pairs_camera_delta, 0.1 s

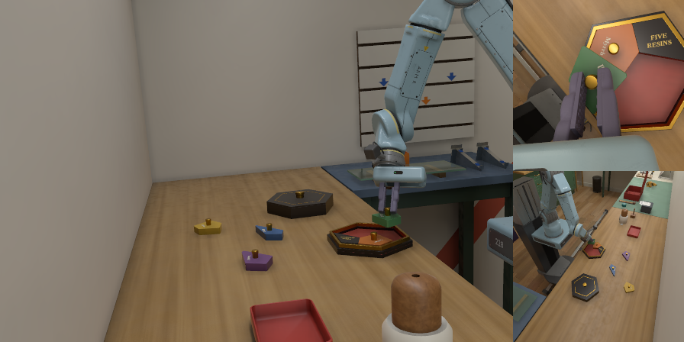R 268 75 1126, -18 90 -39, -92 -2 39, 12. Camera 404, -7 -98 -20

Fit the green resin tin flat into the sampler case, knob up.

position x=+10 y=+13 z=+11 rotation rx=-0.3 ry=-2.2 rz=-0.9 grip=-12
